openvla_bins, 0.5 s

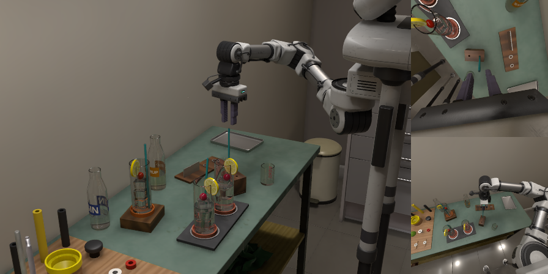R 77 -57 1695, 1 93 38, -73 -25 64, 28. Base. Camera 1701, -1 -92 -39

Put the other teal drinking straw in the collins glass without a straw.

128 159 141 128 128 128 64 128 128 128
